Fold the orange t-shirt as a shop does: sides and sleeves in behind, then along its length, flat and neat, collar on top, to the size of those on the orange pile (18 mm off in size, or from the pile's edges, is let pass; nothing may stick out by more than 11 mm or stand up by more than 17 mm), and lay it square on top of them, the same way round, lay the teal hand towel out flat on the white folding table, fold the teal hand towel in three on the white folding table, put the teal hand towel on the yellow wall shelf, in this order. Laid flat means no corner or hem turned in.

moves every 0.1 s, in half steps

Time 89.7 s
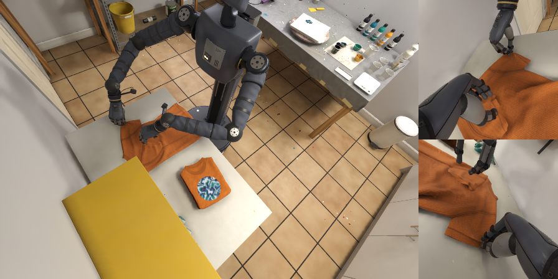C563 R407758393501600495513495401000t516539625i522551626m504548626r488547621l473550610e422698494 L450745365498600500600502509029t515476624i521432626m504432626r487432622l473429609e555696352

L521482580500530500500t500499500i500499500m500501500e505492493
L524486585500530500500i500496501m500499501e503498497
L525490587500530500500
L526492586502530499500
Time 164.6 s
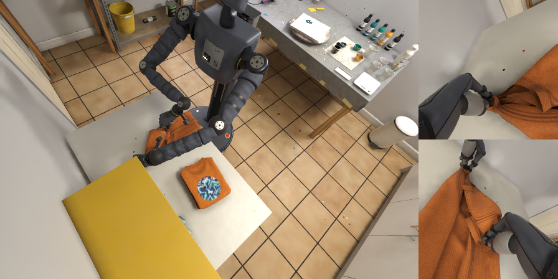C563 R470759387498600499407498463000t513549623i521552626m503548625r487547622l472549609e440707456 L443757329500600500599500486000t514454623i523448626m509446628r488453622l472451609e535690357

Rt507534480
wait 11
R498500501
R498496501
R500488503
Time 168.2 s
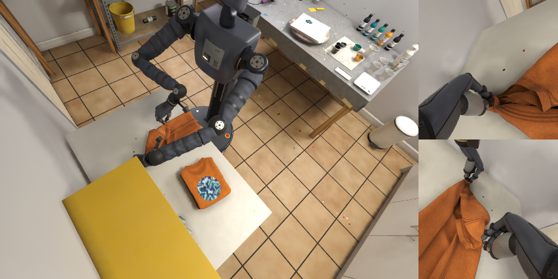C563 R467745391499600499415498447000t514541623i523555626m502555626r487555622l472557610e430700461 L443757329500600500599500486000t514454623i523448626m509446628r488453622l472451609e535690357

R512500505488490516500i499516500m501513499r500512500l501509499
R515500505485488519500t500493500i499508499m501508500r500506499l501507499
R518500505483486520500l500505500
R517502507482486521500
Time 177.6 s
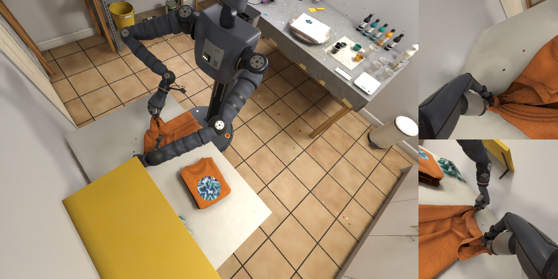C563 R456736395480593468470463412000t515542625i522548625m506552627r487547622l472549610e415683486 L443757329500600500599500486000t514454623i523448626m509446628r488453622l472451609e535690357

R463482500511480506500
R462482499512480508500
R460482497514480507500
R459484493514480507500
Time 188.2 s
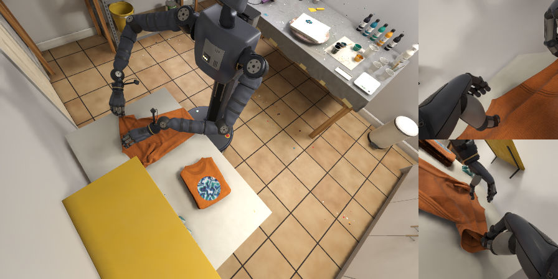C563 R404753403498592462512462408000t515543625i522548625m506552627r487547622l472549610e417685513 L425750359454587480579550535058t515489624i521417625m504417625r488417622l472415609e548719373

hold
hold
L506498500500502497500t500494500i500505500m500505500r500505500l500504500
L511496498500504494500
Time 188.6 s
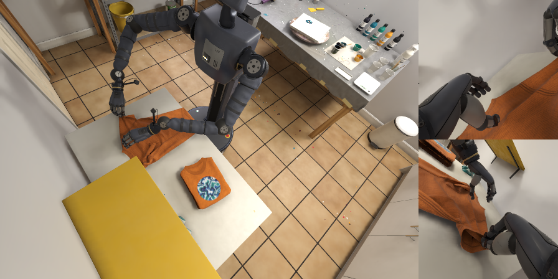C563 R404753403498592462512462408000t515543625i522548625m506552627r487547622l472549610e417685513 L426750359455587481580549534052t515487624i521420625m504419625r488420622l472417610e548718373

L520492499502508490500t500494500i500505500m500505500r500505500l500504500e515474463
L527488498504514486500t500496500i500505500m500505500r500505500l500503500
L536488495505518482500t500501500i501500500m499500500l500504500
L540490497507520481500t500491499i500505500m500502500
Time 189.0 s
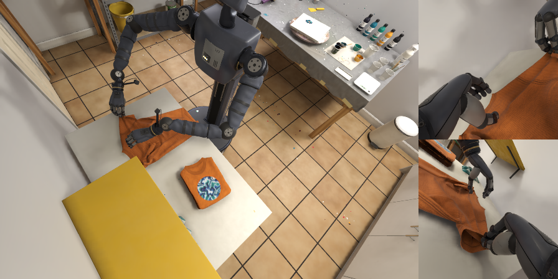C563 R404753403498592462512462408000t515543625i522548625m506552627r487547622l472549610e417685513 L433748358463592488589539526045t516483624i521424625m504423625r488425622l472422610e552711363

L540492497506520479500t499498500i500502500m500502500
L538494498507520478500t500491499i500505499m500504499
L537494500507522478500t500502501i500499500m500501500
L536496498506522479500i500499500
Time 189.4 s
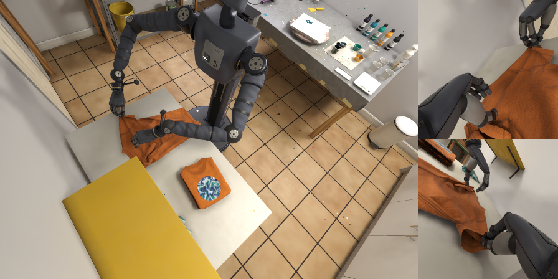C563 R404753403498592462512462408000t515543625i522548625m506552627r487547622l472549610e417685513 L442747358477597496597523512036t515478624i521427625m504426625r488426622l472423610e555700353

L536500498503522482500
L534502500501524483500
L533506501500524482500
L533508501500524482500
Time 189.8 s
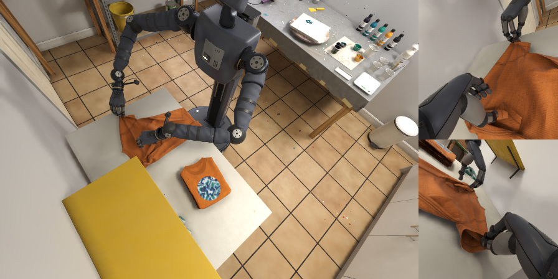C563 R404753403498592462512462408000t515543625i522548625m506552627r487547622l472549610e417685513 L450748358490600499599509495039t515480625i521426625m504426625r488426622l472423610e557692348

L528510502501522483500
L523510502501518486500
L515508502501514492500
L510504499500508494500
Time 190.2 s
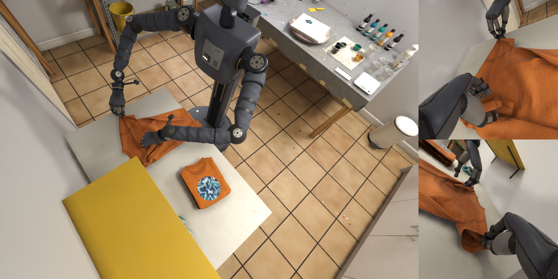C563 R404753403498592462512462408000t515543625i522548625m506552627r487547622l472549610e417685513 L454750358499600500598501483039t515480625i521426625m504426625r488426622l472423610e557690347

L504502499
hold
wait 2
L498502501500502500500t500498499r500504500l500505500
L498506501t501488498i500504500m500502500
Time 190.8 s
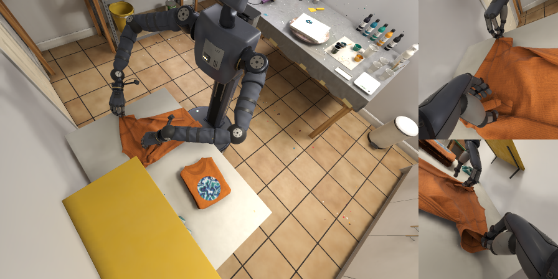C563 R404753403498592462512462408000t515543625i522548625m506552627r487547622l472549610e417685513 L455750358500600500598500482039t515480625i521426625m504426625r488426622l472423610e556690347

L500510503500504500500t500497500i500502500m500503500l500501500
L498516504500506500500t500492499i500504500l500501500
L497520503500506500500t501481494i500511497m500507498
L498522501500504500500t500497500i500502500m500501500
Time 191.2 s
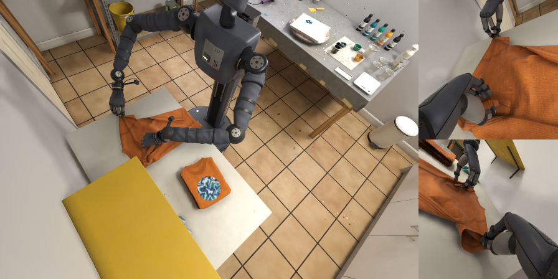C563 R404753403498592462512462408000t515543625i522548625m506552627r487547622l472549610e417685513 L454753359500600500598500478026t516471623i521430625m504429625r488430622l472427610e555691348

L500522500500502500500t499510502i500497501m500500501
L500518500
L500512500
L500508500
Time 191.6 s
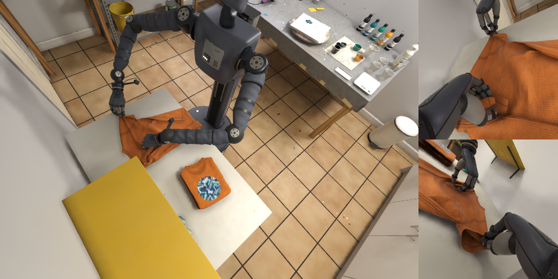C563 R404753403498592462512462408000t515543625i522548625m506552627r487547622l472549610e417685513 L454757359500600500597500477031t515476624i521430625m504430625r488430622l472428610e555693349

hold
hold
hold
Lt500495500i500505500m500505500r500506500l500505500
hold
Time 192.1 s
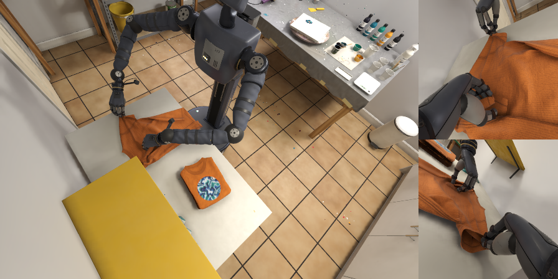C563 R404753403498592462512462408000t515543625i522548625m506552627r487547622l472549610e417685513 L454758359500600500597500477026t515474624i521433625m504433626r488433622l472430610e555693349

Lt500495500i500505500m500505500r500506500l500506500
Lt500496500i500505500m500505500r500506500l500506500
Lt500496500i500505500m500505500r500506500l500506500
Lt500496500i500505500m500506500r500506499l501506500
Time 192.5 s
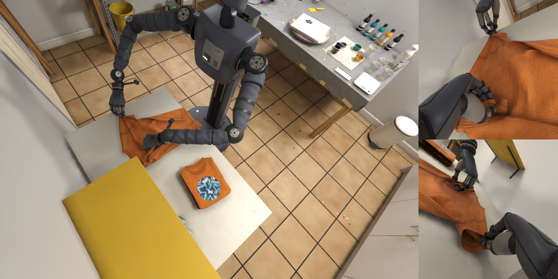C563 R404753403498592462512462408000t515543625i522548625m506552627r487547622l472549610e417685513 L454758359500600500597500477015t515469624i521439625m504439626r488440622l472438610e555693349

Lt500496500i500505500m500506500r500506499l501506500
Lt500496500i500505500m500506500r500506500l500506500
Lt500496500i500505500m500506500l500506500
Lt500496500i500506500m500506499r500505500l500506499
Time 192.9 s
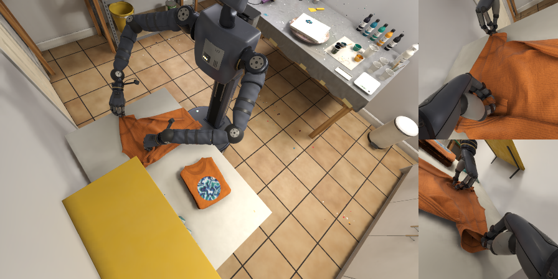C563 R404753403498592462512462408000t515543625i522548625m506552627r487547622l472549610e417685513 L454758359500600500597500477003t515464624i521445626m504447626r488447622l472446610e555693349

Lt500496500i500506500m500506499r500505500l500506499
Lt500495500i500506499m500506500r500505500
Lt500495500i500506498
Lt500493499
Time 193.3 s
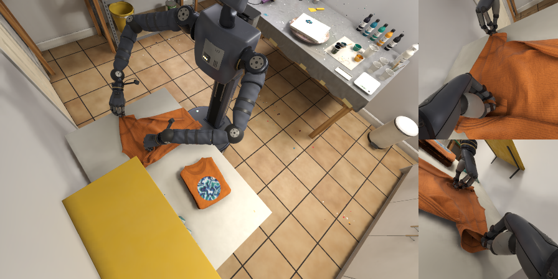C563 R404753403498592462512462408000t515543625i522548625m506552627r487547622l472549610e417685513 L454758359500600500597500477000t515463626i522449626m504451627r488452622l472450609e555693349

Lt501489497i499506498m501504498
Lt503474489i498514494m501508495
Lt505462480i497522490m501512493
Lt506459477i498524488m501513492
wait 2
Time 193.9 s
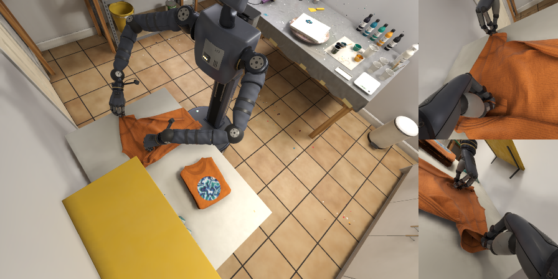C563 R404753403498592462512462408000t515543625i522548625m506552627r487547622l472549610e417685513 L454758359500600500597500477000t514460625i521450626m505451626r488453622l472451609e555693349

hold
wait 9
L498496501500498500500e497492497
L494492502500494500500
L487486503500488500500
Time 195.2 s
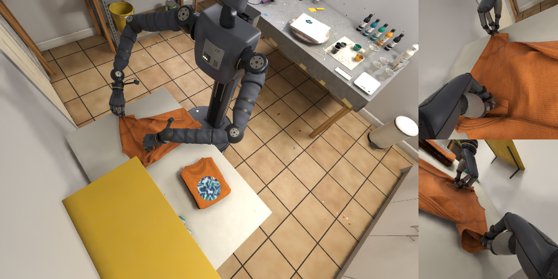C563 R404753403498592462512462408000t515543625i522548625m506552627r487547622l472549610e417685513 L453757359500600500598500480000t514460625i521450626m505451626r488453622l472451609e554692349

L478482506500484500500
L473484505500478500500
L468490506500474500500
L464494507500474500500
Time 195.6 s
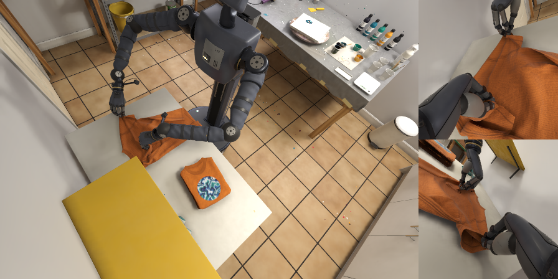C563 R404753403498592462512462408000t515543625i522548625m506552627r487547622l472549610e417685513 L447754361500600500600500497000t514460625i521449626m505452626r488453622l472451609e550692350

L463496506498474501500
L464498505498472501500
L467500502500472500500
L470502502500472500500
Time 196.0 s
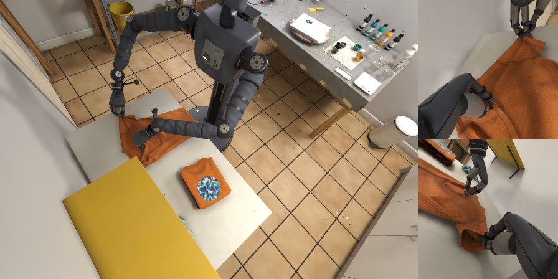C563 R404753403498592462512462408000t515543625i522548625m506552627r487547622l472549610e417685513 L440753361500600500599500515000t514459624i521450626m505452626r488453622l472451609e543693354

L474506501500474500500
L479510500500476500500
L483510499500480500500
L487508501498486501500
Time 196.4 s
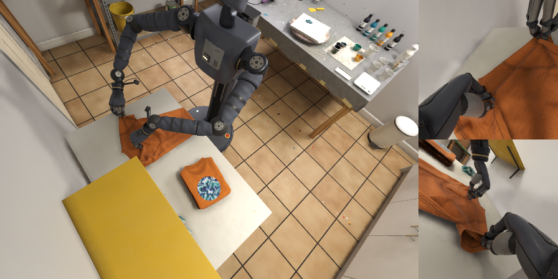C563 R404753403498592462512462408000t515543625i522548625m506552627r487547622l472549610e417685513 L435755361500600501594500534000t514459624i521449626m505452626r488453622l472451609e538695358

L493506498497490500500
hold
hold
hold
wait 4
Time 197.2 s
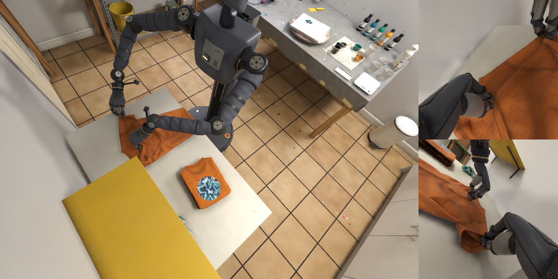C563 R404753403498592462512462408000t515543625i522548625m506552627r487547622l472549610e417685513 L434756361500600500593500537000t514459624i521449626m505452626r488453622l472451609e536696360

L495504504500496500500
L494508508500494500500e490500506
L491512511500494500500e487500509
L491510508500494500500
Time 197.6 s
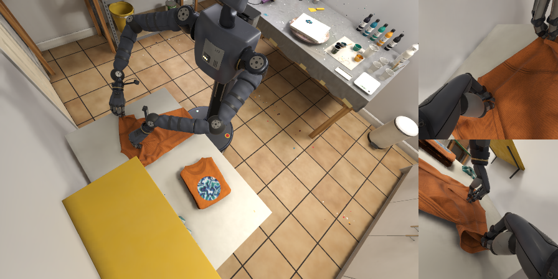C563 R404753403498592462512462408000t515543625i522548625m506552627r487547622l472549610e417685513 L433758363500600500592500540000t514459624i521449626m505452626r488453622l472451609e534696361

L494506505
L498502501500498500500
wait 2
L500500500
L500502500t505470484i498516492m500506495r499496500l499496501
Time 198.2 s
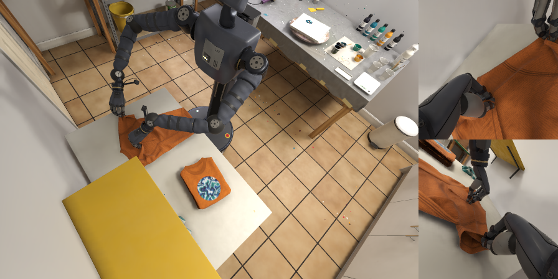C563 R404753403498592462512462408000t515543625i522548625m506552627r487547622l472549610e417685513 L432758363500600500591500542000t514459624i521449626m504452626r488452622l472450609e533696362

Lt502494496i500496500m499491499r499486501l498487502
Lt501515500i499483501m500483500r499478500l500480501
Lt500521501i498480500m500480501r500483500l501481499
Lt500522502i498482499m500485500r501491499
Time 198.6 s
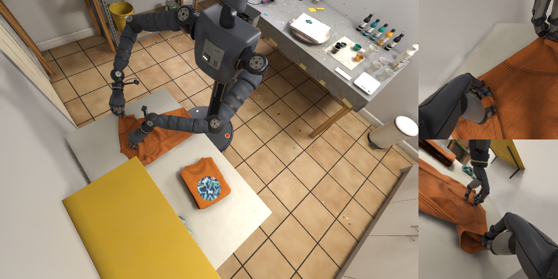C563 R404753403498592462512462408000t515543625i522548625m506552627r487547622l472549610e417685513 L432759363500600500591500542019t515469624i521435626m504435626r487433622l471431610e533696362

Lt500510500i499492499r501495500l501494499
Lt500502500i500498500
hold
hold
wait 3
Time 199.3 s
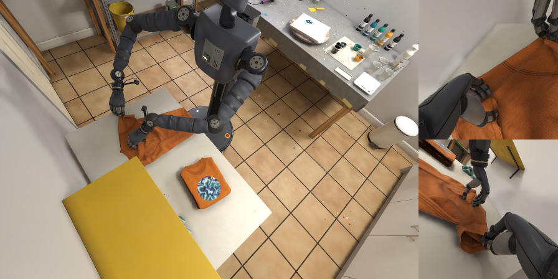C563 R404753403498592462512462408000t515543625i522548625m506552627r487547622l472549610e417685513 L432759363500600500591500542036t515478624i521428626m504428625r488428622l472426609e533696362

L503490500500502500500t500496499i500503499m500501500r500506500l500506500
L504480502500504500500t500491499i500506499m500502500
L508464503500508500500t500497500i500502500m500501500
L515452508500512500500t501493499i500504500m500502500l500502500
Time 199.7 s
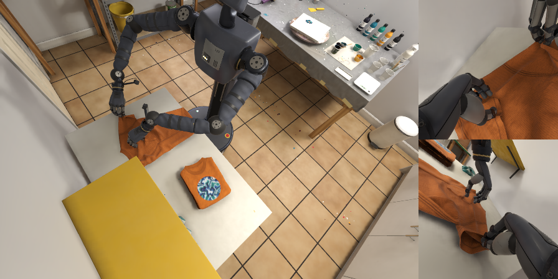C563 R404753403498592462512462408000t515543625i522548625m506552627r487547622l472549610e417685513 L433753364500600500593500537027t515473624i521431625m504429625r488434622l472431609e535695360

L523456512500516500500t500504500i500498500m500501500r500496500l500496500
L534468515500520500500t500504501l500496500
L547478520502522499500
L558482524502522499500
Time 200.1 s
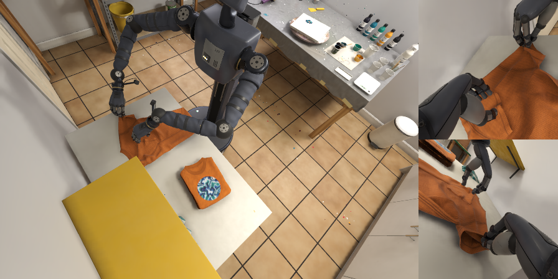C563 R404753403498592462512462408000t515543625i522548625m506552627r487547622l472549610e417685513 L442746368500600500597500523031t515476625i521430625m504430625r488430622l472428609e542692354

L568484526500522500500t500501500e560490469
L574488531500522500500e563488469
L576490535502522499500
L574492539502522499500
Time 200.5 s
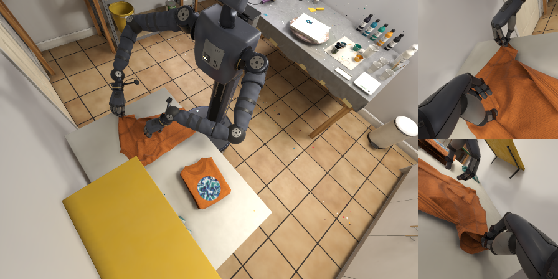C563 R404753403498592462512462408000t515543625i522548625m506552627r487547622l472549610e417685513 L458743374500600499600500507032t515476625i521430625m504430625r488430622l472428609e556691348

L570494540502522499500
L565498544502522499500
L558500545502522499500
L554500546500520500500
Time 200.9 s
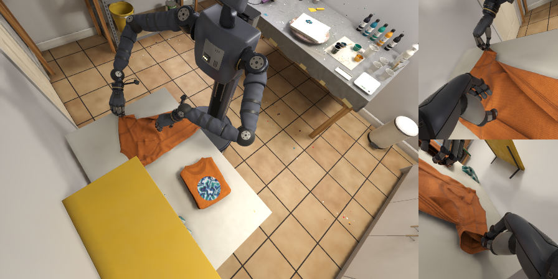C563 R404753403498592462512462408000t515543625i522548625m506552627r487547622l472549610e417685513 L472743384500600500600500490032t515477625i521430625m504430625r488430622l472428609e567690345

L552502548500520500500
L553504549502520499500e529496496
L555504548502520499500e529494496
L554506546500520500500e528498499
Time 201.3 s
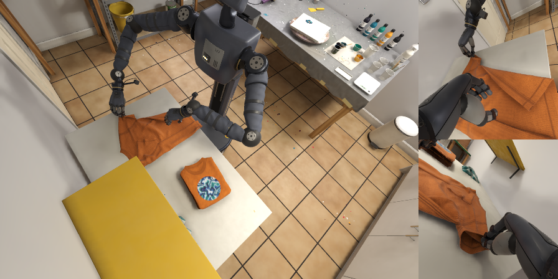C563 R404753403498592462512462408000t515543625i522548625m506552627r487547622l472549610e417685513 L483744394500600500597500475032t515477625i521430625m504430625r488430622l472428609e574690344

L548508543500518500500
L541508538502514499500
L529506528502510499500
L517504517500506500500
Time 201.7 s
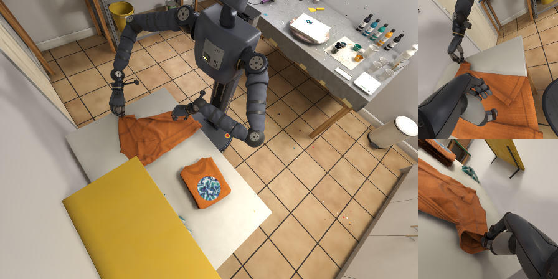C563 R404753403498592462512462408000t515543625i522548625m506552627r487547622l472549610e417685513 L491745402500600500594500466032t515477625i521430625m504430625r488430622l472428609e578691345

hold
hold
L500500500
hold
L500500500500502500500
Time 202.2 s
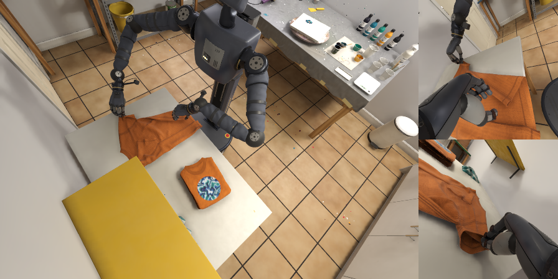C563 R404753403498592462512462408000t515543625i522548625m506552627r487547622l472549610e417685513 L492745402500600500594500466032t515477625i521430625m504430625r488430622l472428609e579691345

L500500503500504500500
L498502507500508500500
L496504511500514500500
L495506515500520500500
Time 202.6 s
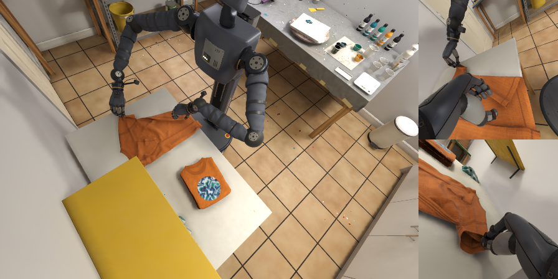C563 R404753403498592462512462408000t515543625i522548625m506552627r487547622l472549610e417685513 L491746404500600500591500458032t515477625i521430625m504430625r488430622l472428609e577691345

L495510518500526500500
L496516520500530500500
L496522517500530500500
L496526514500530500500
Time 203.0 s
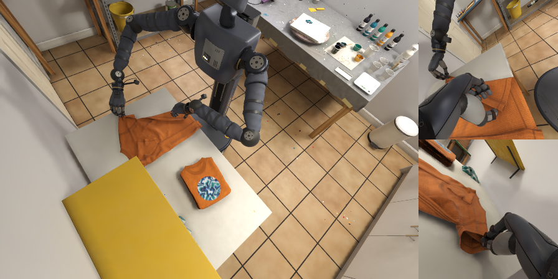C563 R404753403498592462512462408000t515543625i522548625m506552627r487547622l472549610e417685513 L490750408500600500579500439032t515477625i521430625m504430625r488430622l472428609e572690344

L495526510500528500500
L497528505500526500500
L498530504500516500500
L500532503
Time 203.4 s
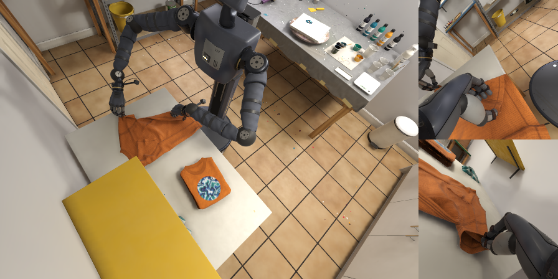C563 R404753403498592462512462408000t515543625i522548625m506552627r487547622l472549610e417685513 L490756409500600500569500428032t515477625i521430625m504430625r488430622l472428609e568690345

L501526502
L500516500
hold
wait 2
Lt500494500i500503501m500504501r500506500l500505500
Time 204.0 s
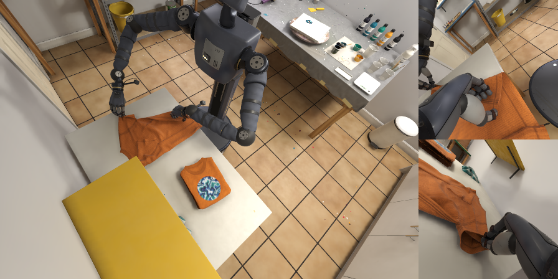C563 R404753403498592462512462408000t515543625i522548625m506552627r487547622l472549610e417685513 L490759409500600500569500428031t515477624i521430625m504431625r488430622l472428609e568691346

hold
Li500505500m500505500r500506499l500505500
L502504499t500495500i500507500m500506500r500506499l500505500
Lt500496500i500506500m500506500r500506500l500505500
